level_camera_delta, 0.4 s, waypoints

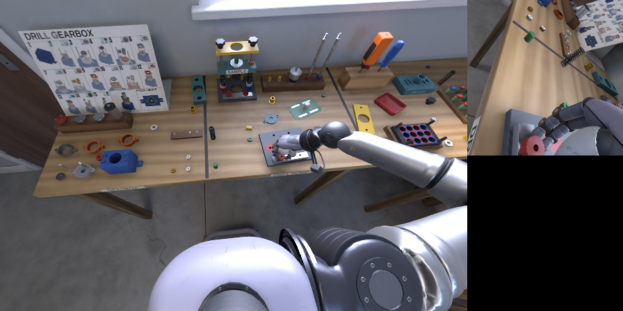R 168 572 290, 1 100 -2, -89 2 46, 19, tips 12 23 105, 20 56 105, 5 52 105, -9 36 47. Base. Head -6 63. Camera 614, 0 89 45, 100 0 0

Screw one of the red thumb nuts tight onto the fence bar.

R500499500501500500517t501492500i500507500m500511500r500499504 B500500500 E500499
